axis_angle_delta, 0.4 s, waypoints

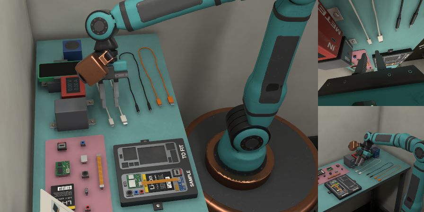R 541 -114 892, 18 49 -85, -95 32 -1, 25. Camera 940 726 1806, -40 -59 -70, -85 52 5

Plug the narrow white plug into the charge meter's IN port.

position: 0.1 0.6 -5.4; rotation: 0.26 -0.07 0.96 3.3
